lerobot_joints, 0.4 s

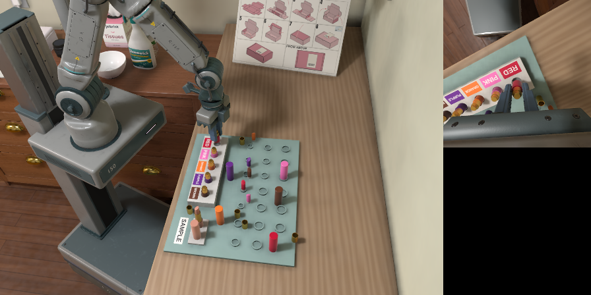R joints -21 19 3 125 -2 36 25, 424 154 69, 0 0 -100, 0 100 0, 19. Torso joints 515. Camera 927 -548 912, -39 57 -72, 86 51 -6
{"j1.pos": -20.5, "j2.pos": 18.7, "j3.pos": 2.8, "j4.pos": 125.3, "j5.pos": -1.8, "j6.pos": 35.8, "j7.pos": 24.6, "grip.pos": 17, "t1.pos": 514.6}

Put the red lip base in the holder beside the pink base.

{"j1.pos": -20.6, "j2.pos": 20.9, "j3.pos": 2.6, "j4.pos": 126.1, "j5.pos": -2.0, "j6.pos": 32.8, "j7.pos": 24.7, "grip.pos": 15, "t1.pos": 514.6}
